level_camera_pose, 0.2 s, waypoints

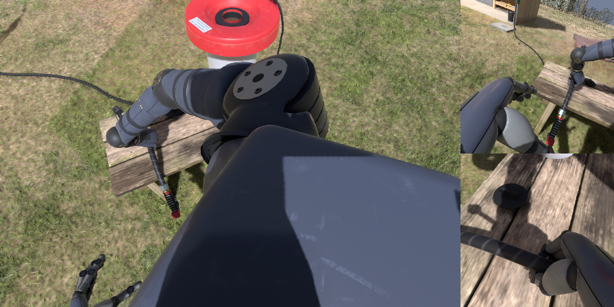R -377 751 463, -45 85 29, 86 31 42, 0, tips 16 44 123, 21 53 123, 5 41 122, -12 47 121, -30 52 109. L -275 561 -42, 36 59 72, 88 4 -47, 96, tips 15 12 123, 21 -106 124, 4 -106 125, -13 -107 122, -28 -104 102. Head -71 63. Camera 1182, 0 89 46, 100 0 0
R406688366455585529586531542000t500500500i500500500m500500500r500500500l500500500 L431640240536559572588504453096t500500500i500500500m500500500r500500500l500500500 E500500

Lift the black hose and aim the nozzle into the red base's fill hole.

R406687365456585529586531541000t506541473i499478490m500494496l502498499 L431640239
